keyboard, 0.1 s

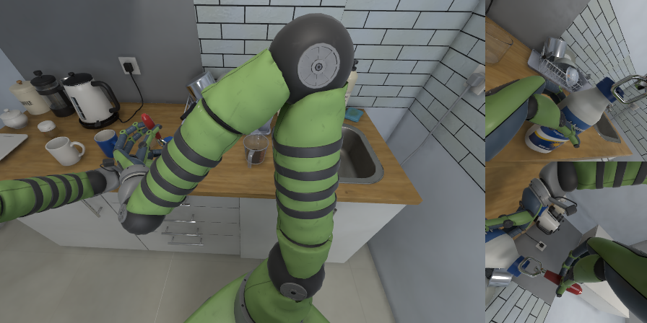R -243 339 442, 22 -15 96, -97 5 23, 18, tips 15 24 147, 23 56 144, 6 57 145. L -227 532 485, 97 24 1, 1 0 -100, 49, tips 15 -5 147, 23 -68 144, 6 -70 144. Camera 1483, 0 73 69, 100 0 0

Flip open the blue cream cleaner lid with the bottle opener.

R> d1 r5 w3 x15 L> x15
